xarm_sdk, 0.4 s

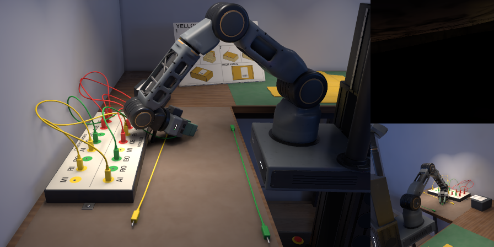R 398 32 23, -72 -52 -46, 58 -82 2, 28. Base. Camera 373 971 442, 4 -92 -40, -100 -4 0
arm.set_servo_cartesian([398.0, 31.7, 22.6, 178.1, 62.9, 33.4])
arm.set_gripper_position(257)
base.move(0.0, 0.0, 0.0)

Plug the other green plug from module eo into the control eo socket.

arm.set_servo_cartesian([398.0, 31.7, 21.6, 177.9, 62.7, 33.4])
arm.set_gripper_position(0)
